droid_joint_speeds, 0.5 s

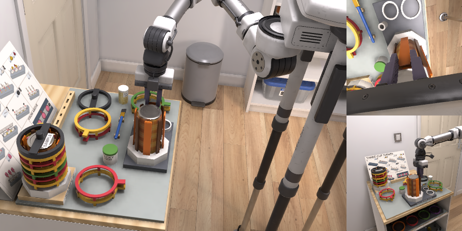R joints 59 107 -89 134 -77 79 163, 580 60 192, 0 1 -100, -100 -2 0, 23. Torso joints 668. Base. Camera 470 1077 1005, 3 -77 -64, -99 -11 8

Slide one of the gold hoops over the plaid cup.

[0.02, 0.04, 0.09, -0.02, 0.09, 0.04, -0.03, 0.73, 0.000, 0.000, 0.000, 0.000]
